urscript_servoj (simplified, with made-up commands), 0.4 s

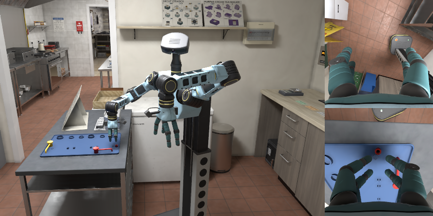R joints 25 55 -45 118 55 -93 -23, 386 -237 70, 1 0 -100, 32 95 0, 28, tips 18 -22 131, 19 22 131, -19 22 131, -19 -22 131. L joints 20 129 -21 106 -54 84 -90, 346 480 367, 0 0 -100, 0 -100 0, 112, tips 19 66 131, 19 -66 131, -19 -66 131, -19 66 131. Torso joints 832. Base. Camera 786 1381 820, -40 -86 -31, -91 42 1
right: servoj([0.4398, 0.9582, -0.7839, 2.0623, 0.9640, -1.6170, -0.4077])
right: rq_move(191)
right: set_thumb([0.018, -0.022, 0.131])
right: set_index([0.019, 0.022, 0.131])
right: set_middle([-0.019, 0.022, 0.131])
right: set_ring([-0.019, -0.022, 0.131])
left: servoj([0.3468, 2.2448, -0.3597, 1.8464, -0.9460, 1.4689, -1.5693])
left: rq_move(0)
left: set_thumb([0.019, 0.066, 0.131])
left: set_index([0.019, -0.066, 0.131])
left: set_middle([-0.019, -0.066, 0.131])
left: set_ring([-0.019, 0.066, 0.131])
set_torso([0.832])
set_base([0.000, 0.000, 0.0000])

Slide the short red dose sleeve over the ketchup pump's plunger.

right: servoj([0.3922, 0.9347, -0.8246, 1.9768, 0.9058, -1.5215, -0.4452])
right: rq_move(190)
right: set_index([0.019, 0.023, 0.131])
set_base([0.000, 0.000, -0.0002])
